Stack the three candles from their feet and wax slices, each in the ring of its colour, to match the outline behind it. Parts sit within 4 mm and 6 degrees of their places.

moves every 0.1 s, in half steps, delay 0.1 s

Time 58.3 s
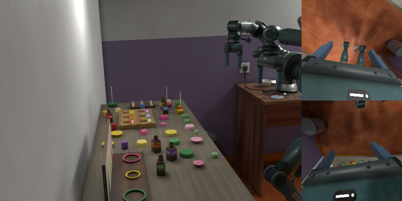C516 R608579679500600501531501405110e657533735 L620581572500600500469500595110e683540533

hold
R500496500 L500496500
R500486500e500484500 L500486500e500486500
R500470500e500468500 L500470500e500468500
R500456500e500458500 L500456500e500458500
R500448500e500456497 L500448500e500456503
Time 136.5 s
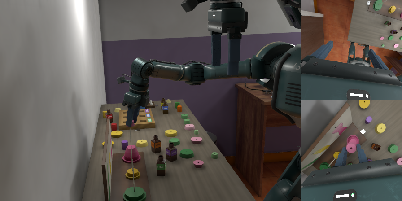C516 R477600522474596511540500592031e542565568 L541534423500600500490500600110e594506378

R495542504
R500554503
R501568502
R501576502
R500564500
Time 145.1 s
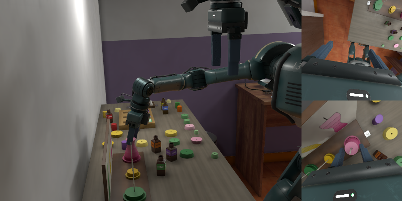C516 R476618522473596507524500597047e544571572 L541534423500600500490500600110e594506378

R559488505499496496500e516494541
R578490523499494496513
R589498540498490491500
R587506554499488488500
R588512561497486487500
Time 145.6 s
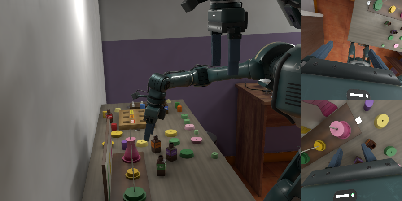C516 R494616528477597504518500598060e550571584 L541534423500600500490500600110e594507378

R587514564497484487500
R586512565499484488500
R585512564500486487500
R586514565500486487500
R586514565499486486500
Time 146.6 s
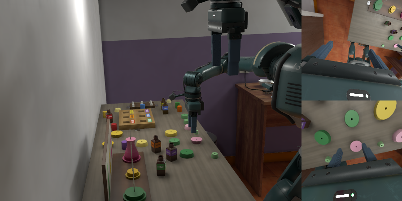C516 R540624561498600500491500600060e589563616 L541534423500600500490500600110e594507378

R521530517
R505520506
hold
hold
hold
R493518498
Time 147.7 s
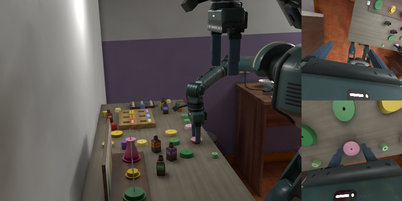C516 R542637564500600500489500599060e593564617 L541534423500600500490500600110e594506378

hold
hold
R500500500502500499486
hold
R500500500500500500500
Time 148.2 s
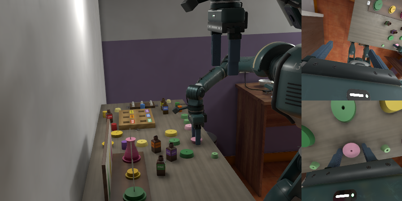C516 R542638564500600500489500599059e592564617 L541534423500600500490500600110e594506378

hold
R500500500
hold
hold
R497482500
R491464495
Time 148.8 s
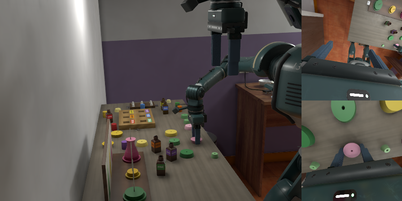C516 R542638564500600500489500599048e592564617 L541534423500600500490500600110e594506378

R468450479
R446446463e446508479
R426446453e426514466
R418450450
R417454445
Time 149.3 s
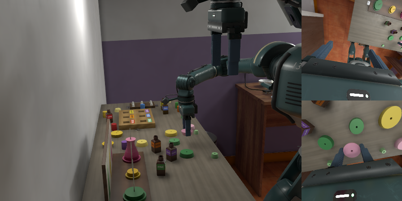C516 R529625556500600500489500599048e582566613 L541534423500600500490500600110e594506378

R414452445
R414452445
R414452445
R414452445
R416454446
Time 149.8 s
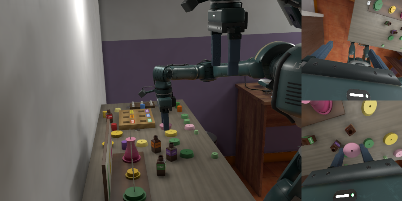C516 R507612541501600500489500599048e560568597 L541534423500600500490500600110e594506378

R414454448498500501500
R413456446
R413466446e449464408
R417478448
R434490460
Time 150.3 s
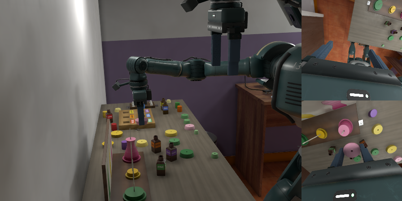C516 R484601527501600500489500599048e544562574 L541534423500600500490500600110e594506378

R456500473
R477502487
R492502496
hold
hold
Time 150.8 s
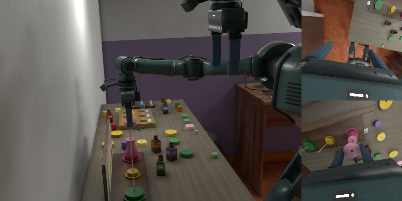C516 R476600522500600500489500599048e539558561 L541534423500600500490500600110e594506378

R497508502
R494516505
R495526504
R498534501
R500544500
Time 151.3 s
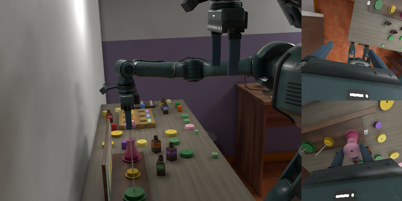C516 R475604523500600500489500599048e539560560 L541534423500600500490500600110e594506378

R500546500
R500540500
R500528500
R500516500
R500508500500500500510
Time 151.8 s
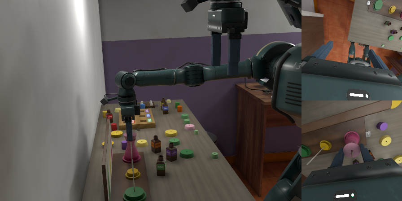C516 R475614523500600500489500599048e540565560 L541534423500600500490500600110e594506378

hold
hold
hold
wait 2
R508484501
R518468504
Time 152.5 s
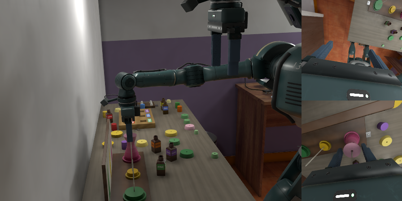C516 R475614523500600500489500599058e540565560 L541534423500600500490500600110e594506378

R534450514
R549446528500504500500
R559462550500508500500e528492582
R563488568502512499500
R562508581500514497500
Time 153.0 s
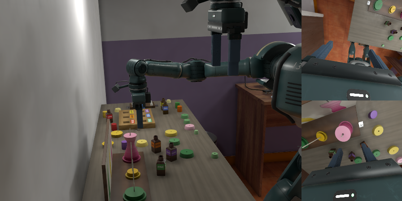C516 R486604530499600500493500600058e544563574 L541534423500600500490500600110e594506378

R562520586499516498500
R562524586499516498500
R562524586502516499500
R560524588502516499500
R559524586499516498500
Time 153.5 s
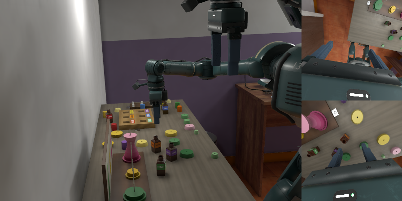C516 R503609553499600500507500600058e560566597 L541534423500600500490500600110e594506378

R560524585499516498500
R562524586502514499500
R559524586502514499500
R559524586500516500500
R559522586500516500500
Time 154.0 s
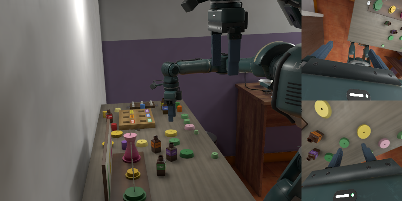C516 R519615576500600500521500598058e581564613 L541534423500600500490500600110e594506378

R560522585500516500500
R560524585500516500500
R560524585500514500500
R555528581500514500500
R549534571500514500500
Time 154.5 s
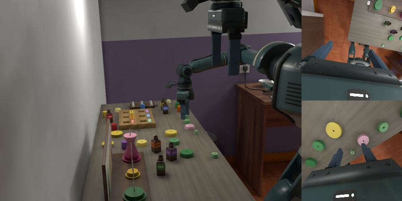C516 R535622598500600500535500594058e604554620 L541534423500600500490500600110e594506378

R531536547
R514534522502504499500
R505522506
hold
hold
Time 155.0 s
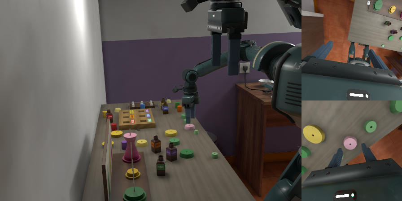C516 R541630607500600500540500592058e611550621 L541534423500600500490500600110e594506378

hold
R493516498500500500497
R489534496500500500496
R493542498
R497538500
R500526500
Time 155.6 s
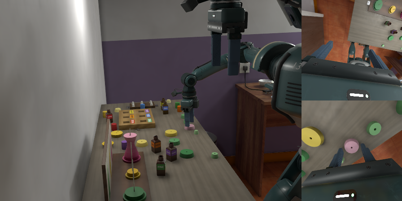C516 R539635606500600500540500592054e608552621 L541534423500600500490500600110e594506378

R500512500
hold
hold
R500500500500500500497
R500500500500500500496
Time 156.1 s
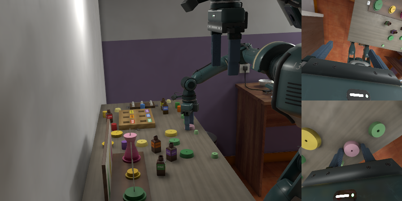C516 R539639606500600500540500592053e607553621 L541534423500600500490500600110e594506378

R500500500500500500497
hold
R500500500500500500497
R500500500500500500496
R500500500500500500508
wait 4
R499484498
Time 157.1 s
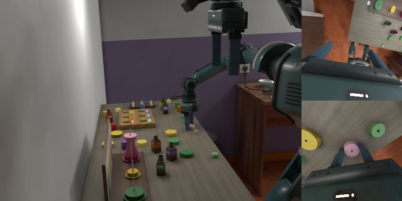C516 R539639606500600500540500592049e607553621 L541534423500600500490500600110e594506378

R494466492
R478454469
R459452443
R444456427
R438460419
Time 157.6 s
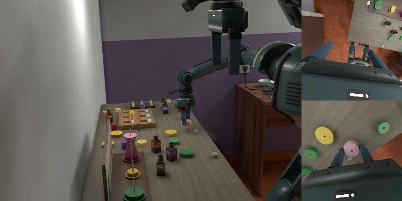C516 R533629598500600500540500592049e604554621 L541534423500600500490500600110e594506378

R436464413e424534480
R436464413
R434462415
R437466415
R436464413
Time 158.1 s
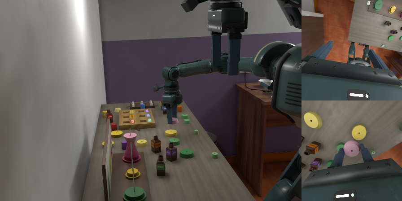C516 R516619576500600500540500591049e584563614 L541534423500600500490500600110e594506378

R437464415500498500500
R434464415
R435464416
R437464415e427486428
R437464415e433484423
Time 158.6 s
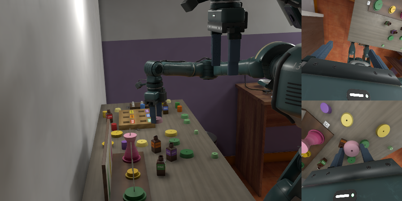C516 R499609553500600500540500592049e561566598 L541534423500600500490500600110e594506378

R434464415e436482413
R436466413
R437474415
R440484420498500501500
R452494438
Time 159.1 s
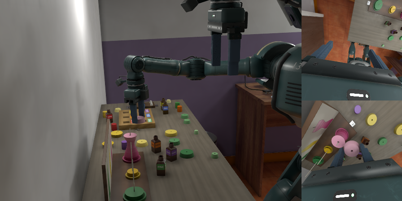C516 R482600530501600500540499592049e544561574 L541534423500600500490500600110e594506378

R467500460
R483502481
hold
hold
hold
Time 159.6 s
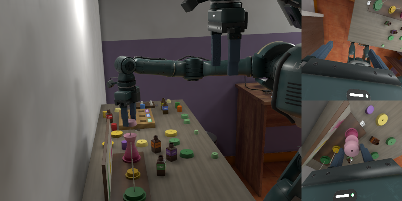C516 R475600522500600500540500592049e539559561 L541534423500600500490500600110e594506378

R497510502
R494520505
R495532504
R498538501
R500536500
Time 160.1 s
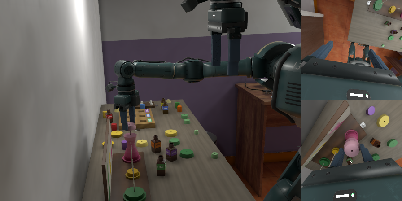C516 R475605523500600500540500592049e539560560 L541534423500600500490500600110e594506378

R500528500
R501518502
R500508500500500500510
R500502500500500500509
hold
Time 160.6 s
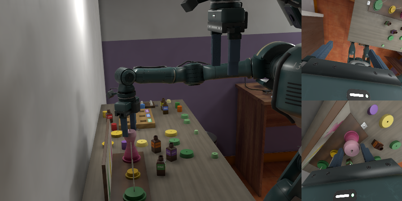C516 R475610523500600500540500592058e540564561 L541534423500600500490500600110e594506378

hold
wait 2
R514494495
R530490490501500502500
R557488492502498503500
R579492497504496505510e523508568
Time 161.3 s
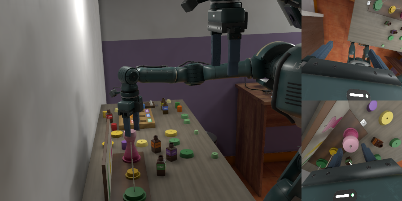C516 R479609521499600500540500592058e540564563 L541534423500600500490500600110e594506378

R593502509505494509500
R596512519504492512500
R596516527505490514500
R598516528505490514500
R596518529505490514500
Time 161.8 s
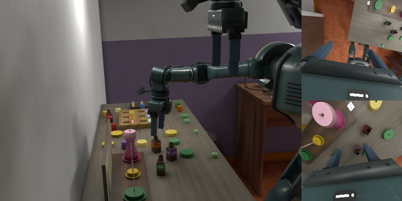C516 R504611525488599504533500594068e550568584 L541534423500600500490500600110e594506378

R595520528505490514500
R592526527505490514500
R588536526504490512500
R566554520503494508500
R543566513502496506500
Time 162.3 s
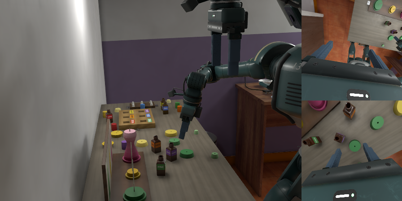C516 R528618532475597506525500597068e563571600 L541534423500600500490500600110e594506378

R522562506
R507544502
R500524500
hold
hold
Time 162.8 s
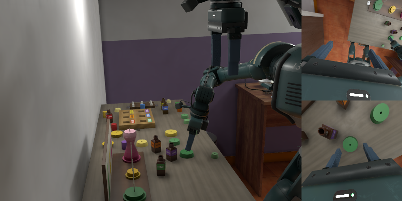C516 R532630533473596506524500597068e568575602 L541534423500600500490500600110e594506378

hold
R495514496500500500497
R489528493500500500496
R494538495
R499536498500500500497
R500524500
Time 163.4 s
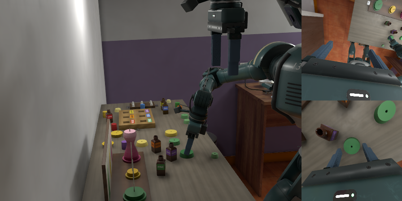C516 R530635532473596506524500597064e568577601 L541534423500600500490500600110e594506378

R500510500
hold
hold
R500500500500500500497
hold
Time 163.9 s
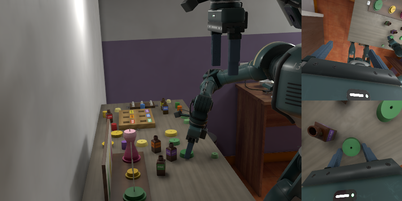C516 R530638532473596506524500597061e568579601 L541534423500600500490500600110e594506378

R500500500500500500497
hold
R500500500500500500497
hold
hold
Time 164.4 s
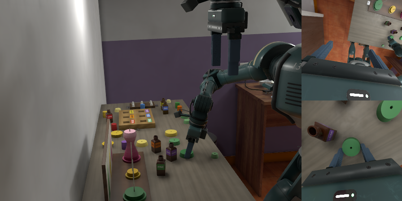C516 R530638532473596506524500597053e568579601 L541534423500600500490500600110e594506378

hold
R500482500
R500460500
R499430498
R498406497e484460499
R494392492500498500500e478454494
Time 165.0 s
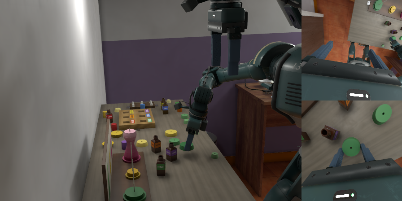C516 R530627532473596506524500597053e567576601 L541534423500600500490500600110e594506378

R489392483500494500500
R476408463500488497500
R463426443499484498500
R453456423500478500500
R444480412500474500500
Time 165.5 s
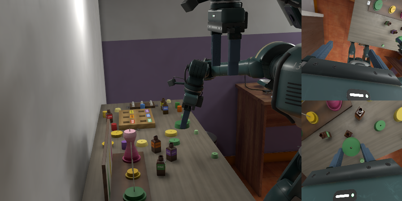C516 R524603523473596503514500599053e557566594 L541534423500600500490500600110e594506378

R438492404500472500500
R437496402498472501500
R440496402498472501500
R440496402498472501500
R439496401498470501500
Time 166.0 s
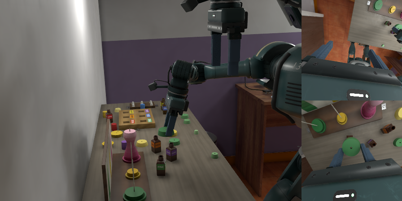C516 R508601497473596497488500599053e543565572 L541534423500600500490500600110e594506378

R437496402498470501500
R438494404498472501500
R440496402498474501500
R441498404498476501500
R444502412500480503500
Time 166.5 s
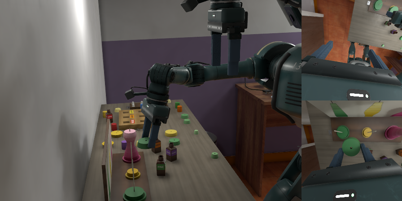C516 R492599471476597490463500593053e537562546 L541534423500600500490500600110e594506378

R456502433498486504500
R470504458
R481502479498498501500
hold
hold
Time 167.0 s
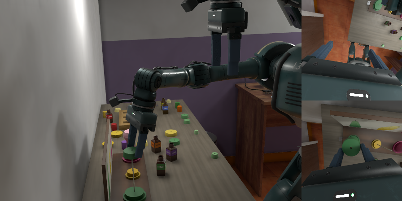C516 R484600458476596488455500589053e539558526 L541534423500600500490500600110e594506378

hold
R500514500
R500528500
R498542501
R500552503
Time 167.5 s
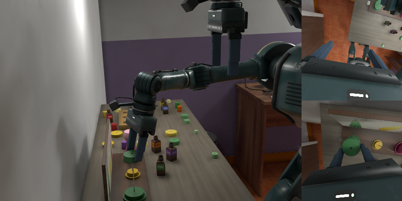C516 R484603458476596488455500589053e539560527 L541534423500600500490500600110e594506378

R501568502e502528506
R500580500
R500580500
R503576500
R500558500
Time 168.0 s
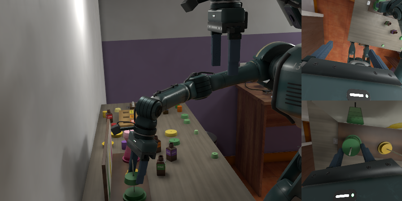C516 R484623458476596488455500589053e540568527 L541534423500600500490500600110e594506378

R500538500
R500518500
R500508500500500500513
hold
hold
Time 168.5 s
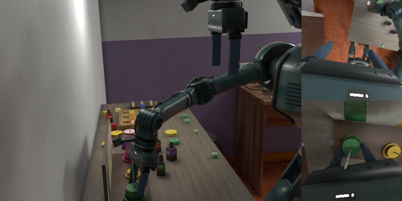C516 R484630458476596488455500589060e541573526 L541534423500600500490500600110e594506378

hold
hold
hold
R506484505
R517466512
R529446528500502500500
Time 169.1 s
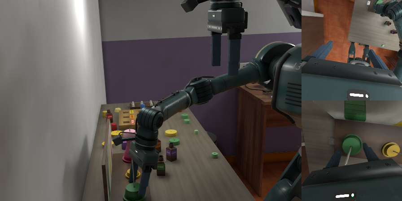C516 R485628458476596488455500589066e541573527 L541534423500600500490500600110e594506378

R538436546
R541446572500502500500
R539468593500504500500
R535486604502506499500e507496611
R533492608502506499495
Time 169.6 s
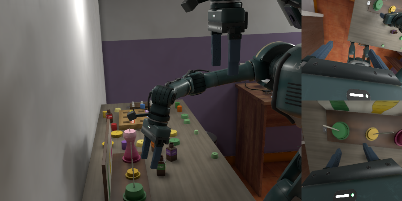C516 R495615476474596488458500591066e539570549 L541534423500600500490500600110e594506378

R533494608502504499500
R534498610500504497500
R532496610500506497500
R532496610500506500500
R532496607500506500500
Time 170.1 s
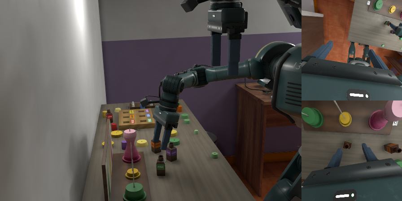C516 R503614505474596489462500593061e546570577 L541534423500600500490500600110e594506378

R532496610502506499500
R530496608502504499500
R530496608502504499500
R532498607499506498500
R532506607499506498500
